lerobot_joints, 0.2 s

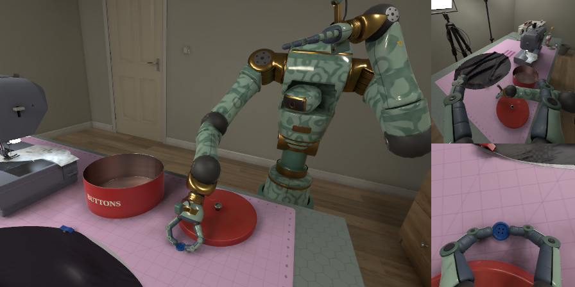R joints 42 26 -39 68 -158 55 -58, 552 -207 0, 59 -5 -81, -8 -100 1, 17, tips 0 -17 84, 0 11 84. L joints 66 11 -29 128 50 -87 106, 386 -53 414, 56 -78 -30, -83 -55 -10, 83, tips 0 50 96, 0 -49 97. Torso joints 339. Camera 861 -44 369, -89 -30 -35, -35 93 8
{"right_j1.pos": 41.8, "right_j2.pos": 26.0, "right_j3.pos": -38.8, "right_j4.pos": 68.3, "right_j5.pos": -158.2, "right_j6.pos": 55.3, "right_j7.pos": -58.3, "right_grip.pos": 21, "right_thumb_x.pos": 0.0, "right_thumb_y.pos": -16.9, "right_thumb_z.pos": 83.9, "right_index_x.pos": 0.0, "right_index_y.pos": 11.3, "right_index_z.pos": 84.1, "left_j1.pos": 65.5, "left_j2.pos": 10.9, "left_j3.pos": -28.5, "left_j4.pos": 128.0, "left_j5.pos": 50.0, "left_j6.pos": -86.8, "left_j7.pos": 105.8, "left_grip.pos": 100, "left_thumb_x.pos": 0.0, "left_thumb_y.pos": 49.7, "left_thumb_z.pos": 96.4, "left_index_x.pos": 0.0, "left_index_y.pos": -49.4, "left_index_z.pos": 96.7, "t1.pos": 339.0}

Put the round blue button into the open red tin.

{"right_j1.pos": 42.0, "right_j2.pos": 26.9, "right_j3.pos": -38.6, "right_j4.pos": 70.6, "right_j5.pos": -157.7, "right_j6.pos": 57.2, "right_j7.pos": -58.1, "right_grip.pos": 3, "right_thumb_x.pos": 0.0, "right_thumb_y.pos": -12.1, "right_thumb_z.pos": 82.7, "right_index_x.pos": 0.0, "right_index_y.pos": 6.3, "right_index_z.pos": 82.1, "left_j1.pos": 65.6, "left_j2.pos": 10.9, "left_j3.pos": -28.5, "left_j4.pos": 128.1, "left_j5.pos": 50.0, "left_j6.pos": -86.9, "left_j7.pos": 105.9, "left_grip.pos": 100, "left_thumb_x.pos": 0.0, "left_thumb_y.pos": 49.7, "left_thumb_z.pos": 96.4, "left_index_x.pos": 0.0, "left_index_y.pos": -49.4, "left_index_z.pos": 96.7, "t1.pos": 339.0}
